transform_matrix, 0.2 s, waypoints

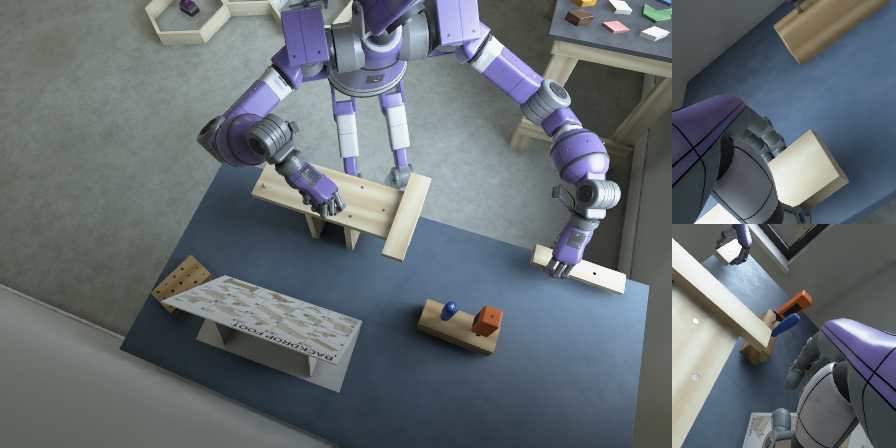R 511 -212 291, 26 -7 -96, 58 81 9, 12, tips 18 28 106, 18 66 108, 6 43 74, -10 40 66. L 648 364 53, 0 0 -100, -86 51 0, 48, tips 16 -15 124, 21 -78 125, 4 -78 125, -13 -78 121. Base. Camera 964 -177 1194, -42 -1 -91, 15 99 -8
right matrix: -0.776 0.576 0.255 0.511 0.578 0.812 -0.075 -0.212 -0.251 0.089 -0.964 0.291; gripper: 0.012; thumb: 0.018 0.028 0.106; index: 0.018 0.066 0.108; middle: 0.006 0.043 0.074; ring: -0.010 0.040 0.066
left matrix: -0.515 -0.857 0.005 0.648 -0.857 0.515 0.001 0.364 -0.004 -0.003 -1.000 0.053; gripper: 0.048; thumb: 0.016 -0.015 0.124; index: 0.021 -0.078 0.125; middle: 0.004 -0.078 0.125; ring: -0.013 -0.078 0.121
base: 0.000 0.000 0.000

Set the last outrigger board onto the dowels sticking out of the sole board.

right matrix: -0.776 0.576 0.255 0.511 0.578 0.812 -0.075 -0.213 -0.251 0.090 -0.964 0.291; thumb: 0.018 0.028 0.107; middle: 0.006 0.044 0.074
left matrix: -0.515 -0.857 0.005 0.648 -0.857 0.515 0.002 0.364 -0.004 -0.003 -1.000 0.072; gripper: 0.033; thumb: 0.016 -0.044 0.117; index: 0.020 -0.060 0.121; middle: 0.004 -0.069 0.123; ring: -0.012 -0.075 0.121
